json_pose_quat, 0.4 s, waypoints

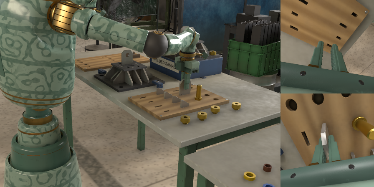R 561 -315 873, 0 0 -100, 0 -100 0, 7. L 430 362 985, 0 1 -100, -96 -27 0, 18. Base. Camera -393 -1426 1376, 51 79 -35, 84 -54 2
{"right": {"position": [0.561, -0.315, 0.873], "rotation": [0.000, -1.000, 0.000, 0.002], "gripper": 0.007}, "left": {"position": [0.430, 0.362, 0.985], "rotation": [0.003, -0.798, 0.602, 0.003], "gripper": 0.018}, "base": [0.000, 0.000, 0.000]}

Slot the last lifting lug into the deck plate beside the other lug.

{"right": {"position": [0.560, -0.312, 0.894], "rotation": [0.000, -1.000, 0.000, 0.001], "gripper": 0.000}}
